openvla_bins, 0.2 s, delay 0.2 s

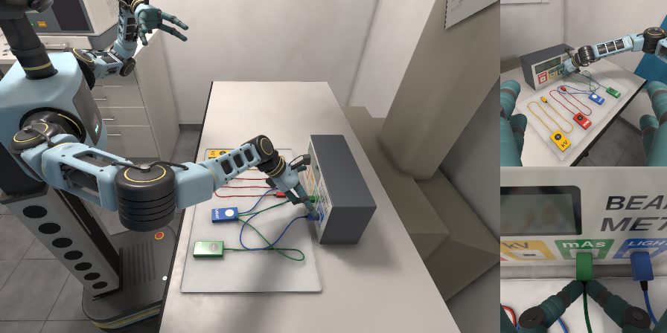R 165 82 765, 67 55 50, 0 67 -74, 112, tips 19 -92 115, 19 92 115, -19 9 131, -19 -8 131. L -262 -407 796, 62 71 -34, -73 37 -57, 112, tips 19 66 131, 19 -66 131, -19 -66 131, -19 66 131. Base. Camera 1457, 1 -74 -67

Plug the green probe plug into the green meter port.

128 128 128 128 128 128 255 128 128 128 128 128 128 128 125 127 128 129 127 128 128 127 128 128 128 255 128 128 128 128 128 128 128 128 128 128 128 128 128 128 128
